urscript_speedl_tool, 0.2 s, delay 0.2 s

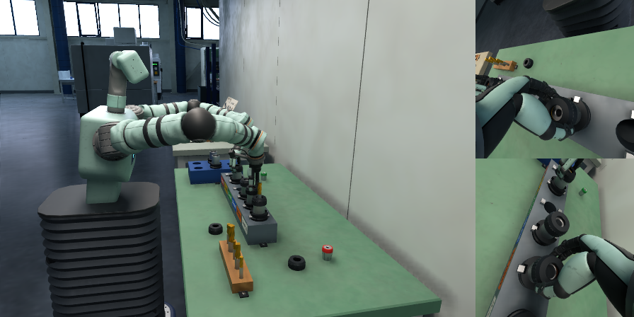R 58 433 1173, -6 97 -25, 23 26 94, 44, tips 14 10 105, 20 67 105, 5 67 105. L -2 434 1450, 10 97 23, 35 -26 90, 45, tips 13 -11 104, 20 -68 105, 5 -68 105. Camera 576, 0 26 97, 100 -1 0

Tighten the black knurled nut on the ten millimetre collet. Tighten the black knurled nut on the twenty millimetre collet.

speedl(in_tool([-0.002, 0.002, 0.002, -0.02, 0.50, 2.02]), a=5) # right
rq_move(165) # right
set_thumb([-0.005, -0.030, 0.015]) # right
set_index([0.000, 0.006, 0.001]) # right
set_middle([0.001, 0.010, 0.004]) # right
speedl(in_tool([0.003, 0.002, 0.002, 0.02, -0.54, 2.07]), a=5) # left
rq_move(164) # left
set_thumb([-0.007, 0.021, 0.015]) # left
set_index([0.005, -0.010, 0.009]) # left
set_middle([0.002, -0.007, 0.008]) # left
